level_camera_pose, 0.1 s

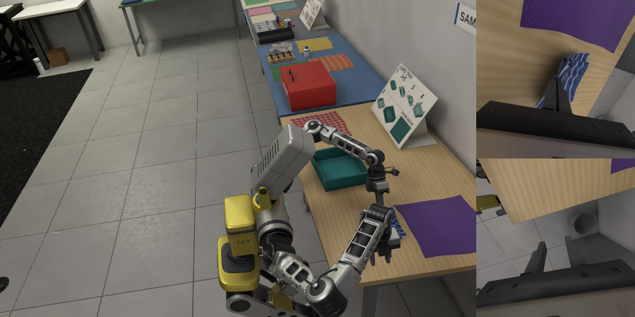R 304 1043 769, 9 100 0, 100 -9 3, 36. L 411 1149 1096, 4 89 -46, 7 -46 -88, 1. Base. Camera 2006, -9 59 80, 99 15 0
R576761442509600500600491503036 L603787524504589454507454412001 B500500500

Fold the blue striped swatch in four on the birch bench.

L603783522503594467508467406000
